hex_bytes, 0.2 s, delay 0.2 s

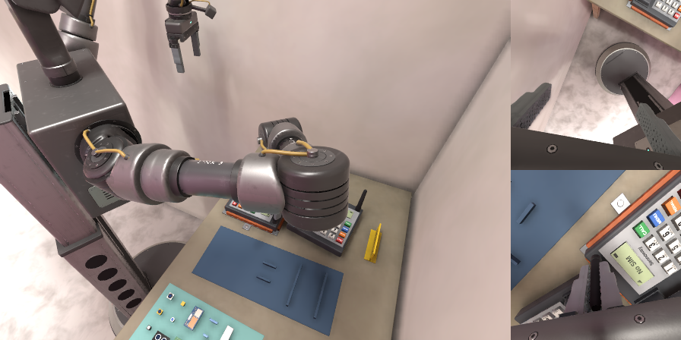R 49 671 484, 0 100 0, -58 0 82, 12. L -208 360 832, 0 100 0, -25 0 -97, 110. Base. Camera 754, -1 71 70, 100 1 0

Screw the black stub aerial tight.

8008008008008007F7D36800800800800800800000800800800
